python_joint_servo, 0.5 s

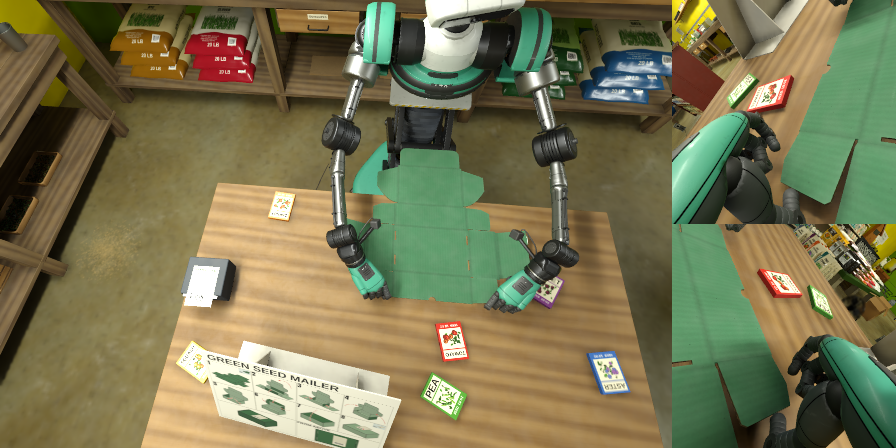R joints 70 16 -32 46 63 -61 -42, 731 -147 795, 9 9 -99, 69 71 13, 29, tips 15 16 107, 16 77 108, 6 43 74, -10 40 66, -21 39 60. L joints 71 25 -40 49 72 -58 -40, 727 196 796, 10 -8 -99, -73 67 -13, 29, tips 16 -16 107, 16 -76 108, 6 -43 74, -10 -40 66, -21 -39 60. Torso joints 181. Base. Camera 969 -195 1778, -40 -8 -91, -12 99 -4
right.servo_j([1.223, 0.283, -0.560, 0.796, 1.104, -1.057, -0.732])
right.gripper.move(0.029)
right.move_thumb(0.015, 0.016, 0.107)
right.move_index(0.016, 0.077, 0.108)
right.move_middle(0.006, 0.043, 0.074)
right.move_ring(-0.010, 0.040, 0.066)
right.move_little(-0.021, 0.039, 0.060)
left.servo_j([1.231, 0.435, -0.699, 0.858, 1.262, -1.008, -0.696])
left.gripper.move(0.029)
left.move_thumb(0.016, -0.016, 0.107)
left.move_index(0.016, -0.076, 0.108)
left.move_middle(0.006, -0.043, 0.074)
left.move_ring(-0.010, -0.040, 0.066)
left.move_little(-0.021, -0.039, 0.060)
torso.move(0.181)
base.move(0.000, 0.000, 0.000)

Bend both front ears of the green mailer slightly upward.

right.servo_j([1.267, 0.266, -0.594, 0.852, 1.077, -1.093, -0.619])
right.gripper.move(0.026)
right.move_thumb(0.020, 0.018, 0.106)
left.servo_j([1.279, 0.420, -0.727, 0.916, 1.227, -1.043, -0.581])
left.gripper.move(0.026)
left.move_thumb(0.021, -0.019, 0.105)
left.move_index(0.016, -0.077, 0.108)
torso.move(0.180)
